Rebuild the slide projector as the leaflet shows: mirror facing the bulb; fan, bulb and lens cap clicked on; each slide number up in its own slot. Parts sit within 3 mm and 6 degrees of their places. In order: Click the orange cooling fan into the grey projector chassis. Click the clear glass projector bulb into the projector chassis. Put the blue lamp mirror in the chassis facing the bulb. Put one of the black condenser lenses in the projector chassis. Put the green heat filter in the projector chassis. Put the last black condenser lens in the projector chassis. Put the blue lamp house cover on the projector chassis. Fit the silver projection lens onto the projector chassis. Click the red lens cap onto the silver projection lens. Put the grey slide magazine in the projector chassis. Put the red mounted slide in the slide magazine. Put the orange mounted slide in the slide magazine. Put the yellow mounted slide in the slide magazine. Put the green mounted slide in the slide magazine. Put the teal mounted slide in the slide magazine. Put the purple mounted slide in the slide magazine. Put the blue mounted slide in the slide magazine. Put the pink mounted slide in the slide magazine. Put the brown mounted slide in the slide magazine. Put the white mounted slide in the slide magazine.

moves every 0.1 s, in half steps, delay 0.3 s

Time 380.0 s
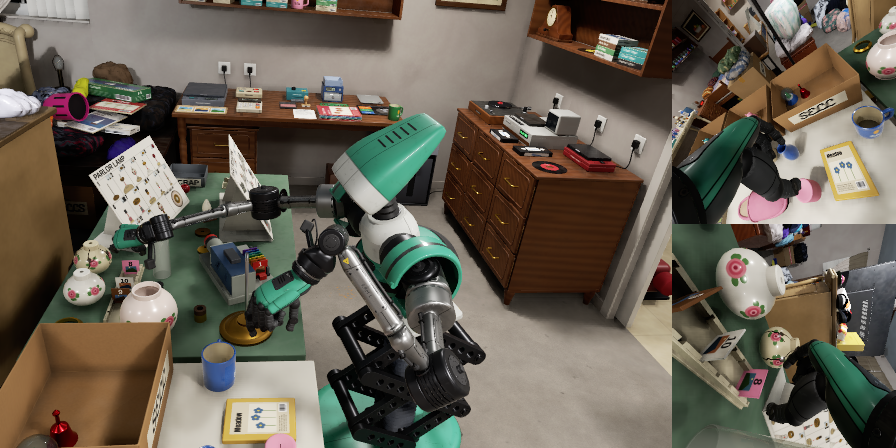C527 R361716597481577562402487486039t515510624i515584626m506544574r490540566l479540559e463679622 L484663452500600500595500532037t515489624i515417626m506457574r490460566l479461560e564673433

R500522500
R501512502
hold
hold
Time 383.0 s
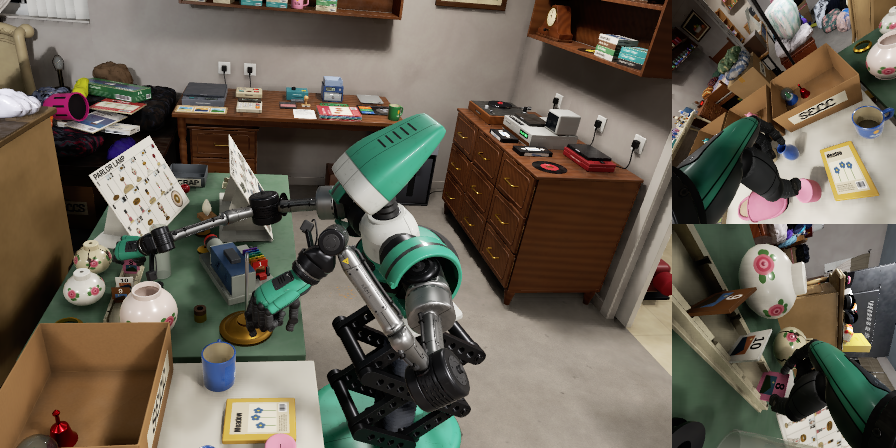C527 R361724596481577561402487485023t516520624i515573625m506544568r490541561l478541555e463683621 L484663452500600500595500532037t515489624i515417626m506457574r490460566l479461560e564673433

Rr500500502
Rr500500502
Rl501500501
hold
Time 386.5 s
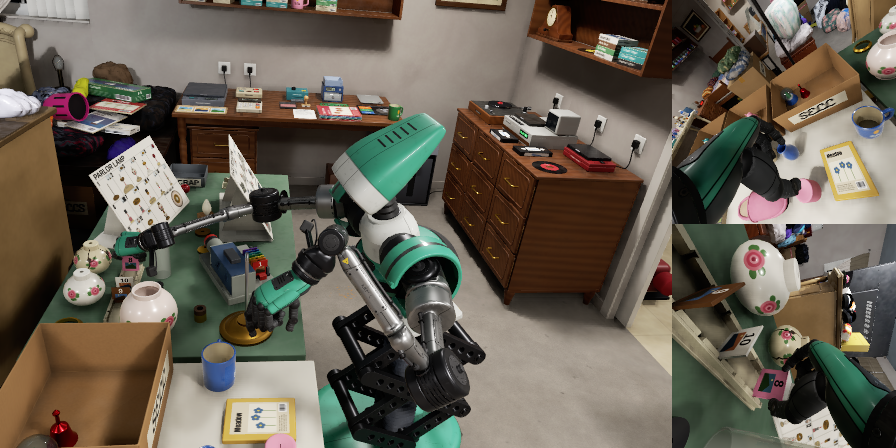C527 R361719598481577561402487485029t515516624i514576625m506544564r490541557l479540552e463680623 L484663452500600500595500532037t515489624i515417626m506457574r490460566l479461560e564673433

R550454430502474503500
R564452429502470503500r500502499l500501500e507486540
R573450437501468504500e509484546
R580450443501466504500e512486546
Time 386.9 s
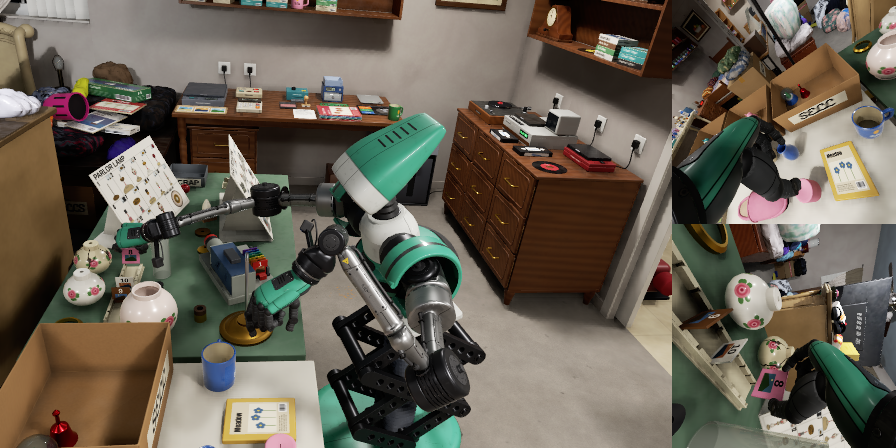C527 R366709589474576560404486476030t515516624i514576625m506545563r490542556l478541551e463678626 L484663452500600500595500532037t515489624i515417626m506457574r490460566l479461560e564673433

R579450448502468503500
R575454453502470503500
R560464463501476502500
R541474474500484500500
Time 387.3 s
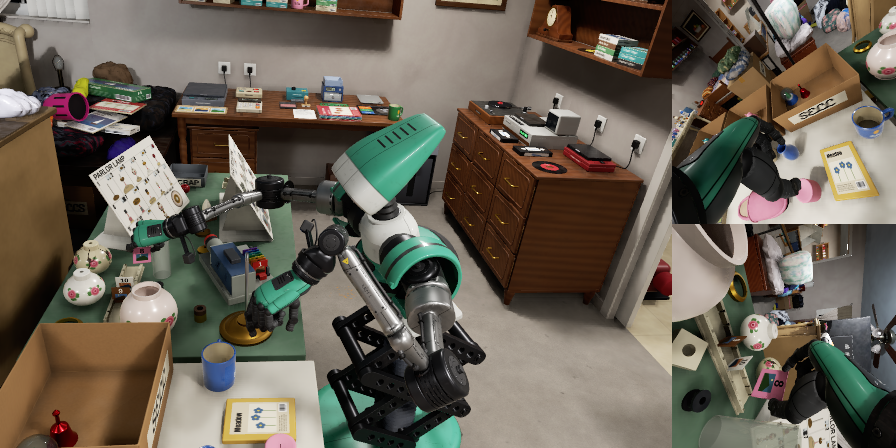C527 R381699576457573553413482453030t515516624i514576625m506545563r490543556l478542551e465675635 L484663452500600500595500532037t515489624i515417626m506457574r490460566l479461560e563673433

R524486485500490500500
R511494494
hold
hold
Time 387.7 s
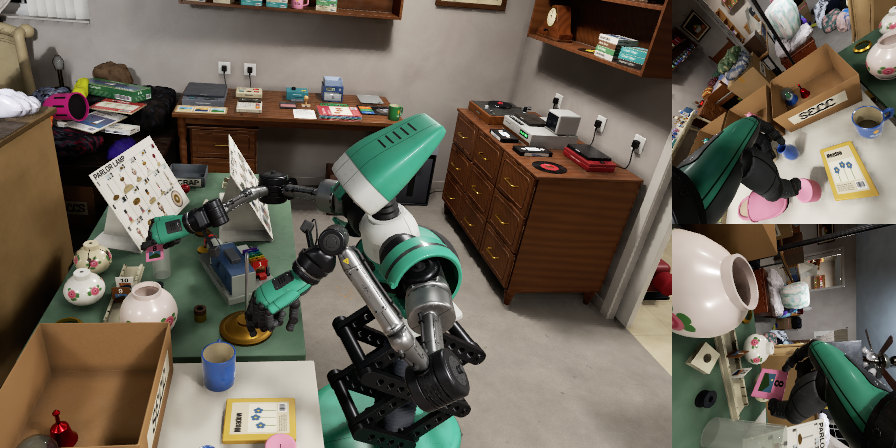C527 R392691568447572545423481439030t515516624i514576625m506545563r490543556l478542551e467673640 L484663452500600500595500532037t515489624i515417626m506457574r490460566l479461560e563673433

hold
B497500496
B488500484
B474500467
B462501452
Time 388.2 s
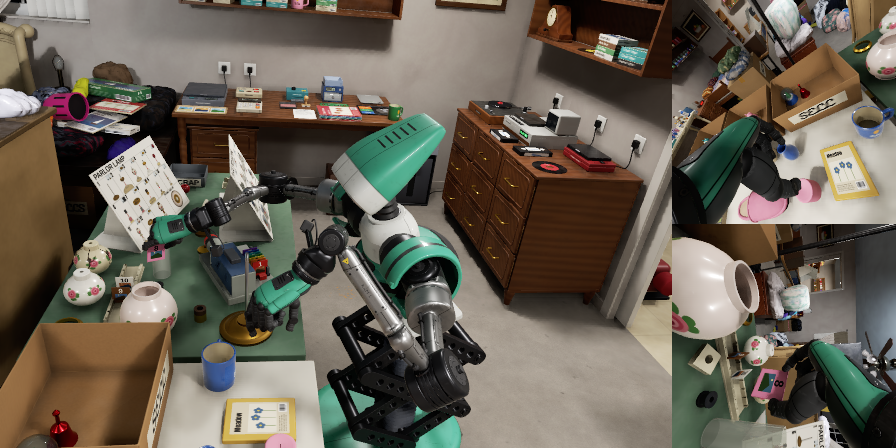C527 R393691568447572545423481439030t515516624i514576625m506545563r490543556l478542551e467673640 L484663452500600500595500532037t515489624i515417626m506457574r490460566l479461560e563673433

B454501441
B449501434
B449502433
B453502438
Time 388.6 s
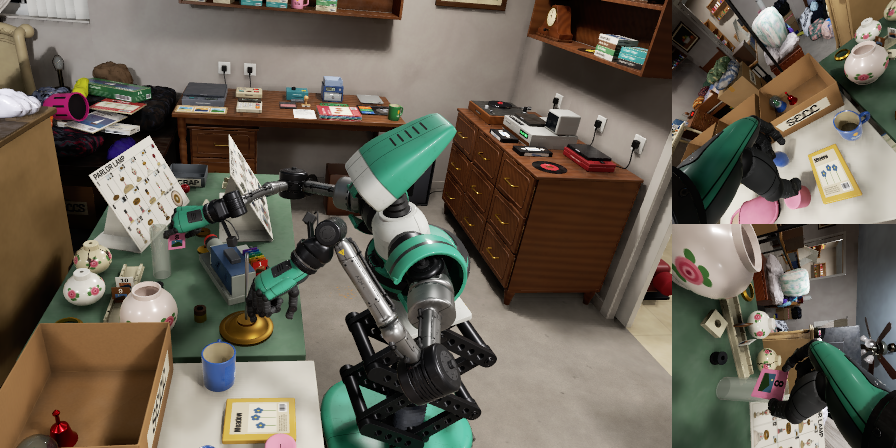C527 R405692592453572551417482448030t515516624i514576625m506545563r490543556l478542551e483673652 L484663465500600500598500521037t515489624i515417626m506457574r490460566l479461560e561673437

B460501448
B470500462
B484500479
hold
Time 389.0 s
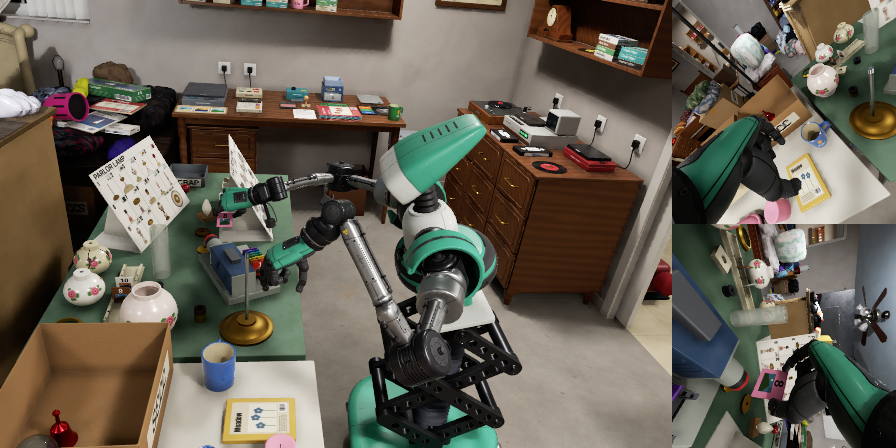C527 R437691630463572559408481466030t515516624i514576625m506545563r490543556l478542551e529673676 L488663491500600500600500501037t515489624i515417626m506457574r490460566l479461560e557673449

hold
hold
hold
hold
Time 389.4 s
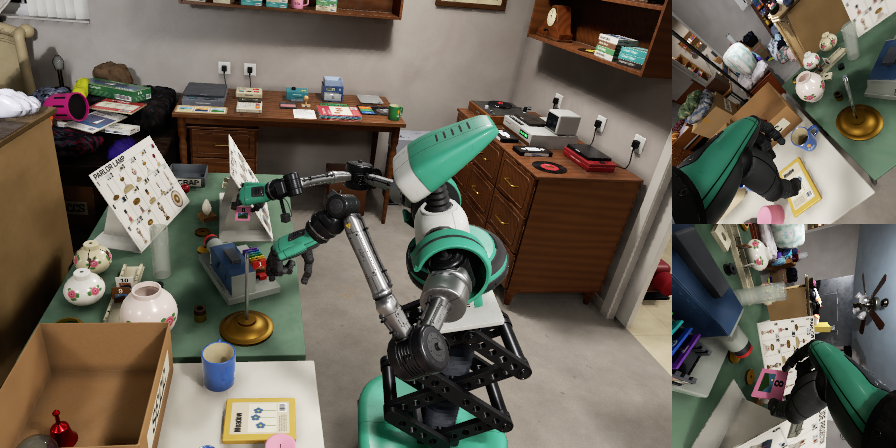C527 R442692636466572561407482469030t515516624i514576625m506545563r490543556l478542551e537673679 L488664495500600500600500497037t515489624i515417626m506457574r490460566l479461560e557673451

hold
hold
hold
hold
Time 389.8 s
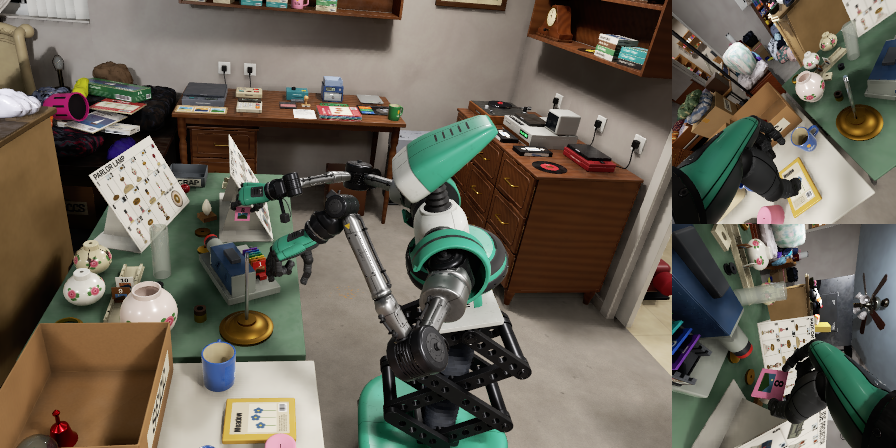C527 R443691636466572561407481469030t515516624i514576625m506545563r490543556l478542551e537673679 L489663495500600500600500497037t515489624i515417626m506457574r490460566l479461560e557673451

hold
R507506490500496500500
R514516475501490502500
R522528459502484503500
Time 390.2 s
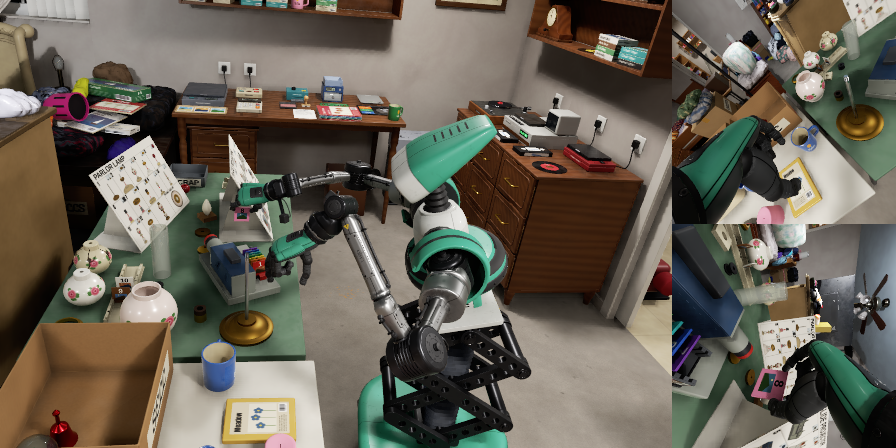C527 R443691636466572561407481469030t515516624i514576625m506545563r490543556l478542551e537673678 L489663495500600500600500497037t515489624i515417626m506457574r490460566l479461560e557673451

R529536448502480503500
R530538447501480502500t500513498
R526532455501484502500
R519522466501488502500
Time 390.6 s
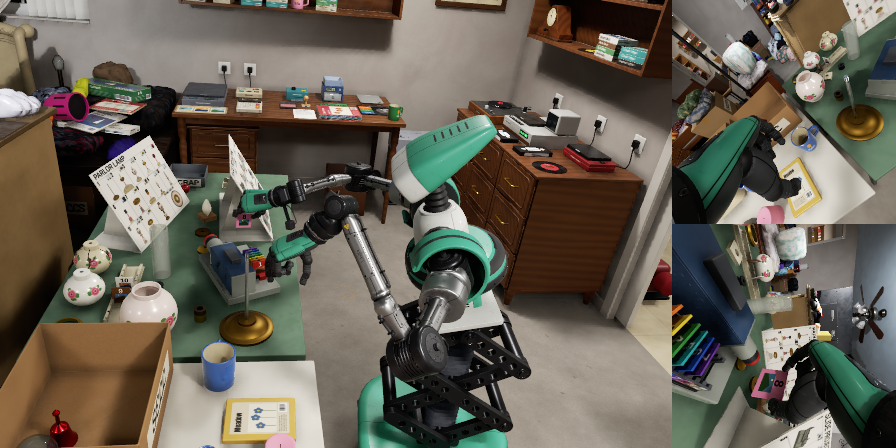C527 R446697628458570558411480459030t515516624i514576625m506545563r490543556l478542551e538676679 L488663495500600500600500497037t515489624i515417626m506457574r490460566l479461560e557673451

R513516478501490502500
R506508488
hold
hold
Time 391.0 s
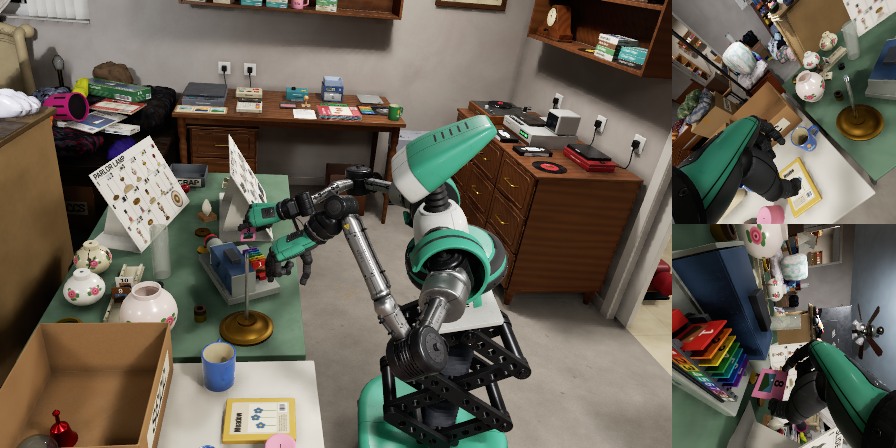C527 R450702620452569554416480450029t515516624i514576625m506545563r490543556l478542551e539679679 L488663495500600500600500497037t515489624i515417626m506457574r490460566l479461560e557673451

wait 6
R504504495500498503500
R506512488499498506500
R506522491499498506500
R502528496e503506500
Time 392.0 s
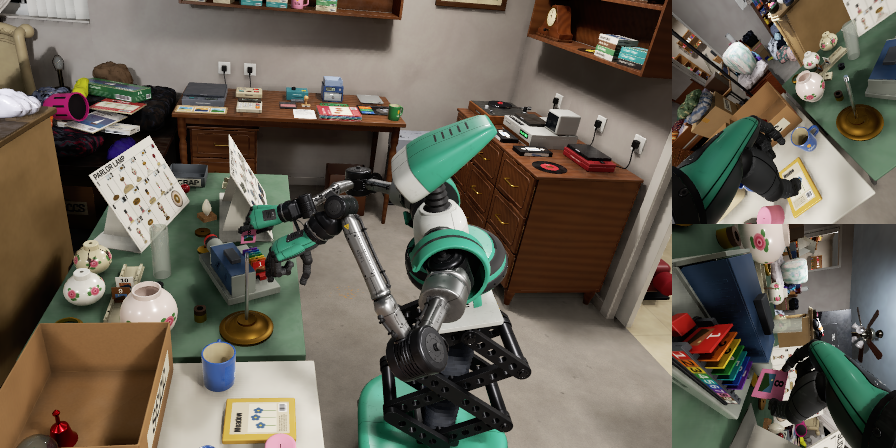C527 R451703620451569554416480450029t515516624i514576625m506545563r490543556l478542551e539679679 L488663495500600500600500497037t515489624i515417626m506457574r490460566l479461560e557673451

R501526502
R501522502
R502518499
R502514499
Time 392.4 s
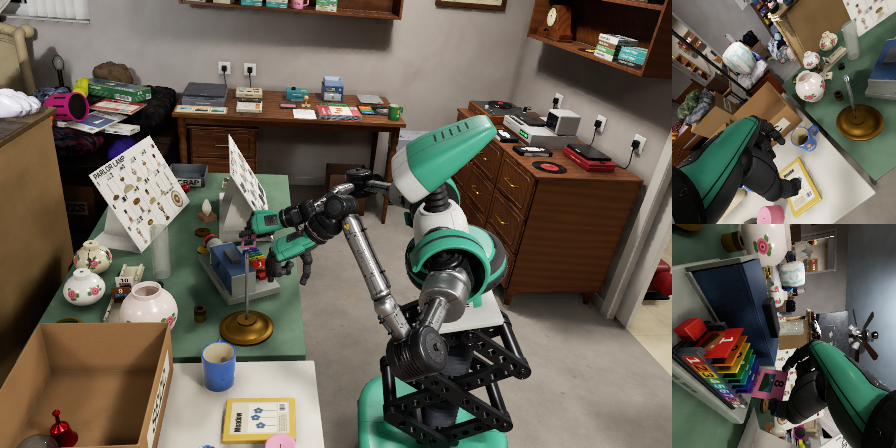C527 R451707618449568553417477449029t515516624i514576625m506545563r490543556l478542551e539681679 L488663495500600500600500497037t515489624i515417626m506457574r490460566l479461560e557673451

R503508500
R505504504
R502506503502500496500
R499510498504500492500
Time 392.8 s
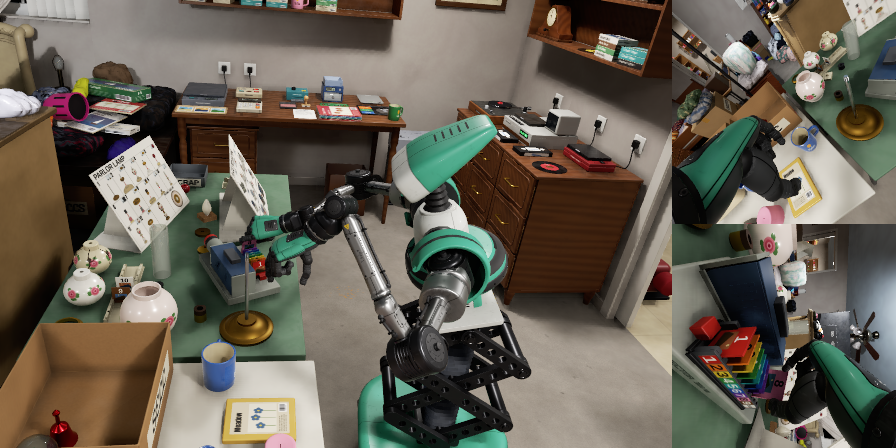C527 R451711618449568553417477449029t515516624i514576625m506545563r490543556l478542551e540682679 L488663495500600500600500497037t515489624i515417626m506457574r490460566l479461560e557673451

R495516496507500490500
R492518496508500487500
R495518496506500488500
R498516497504500492500
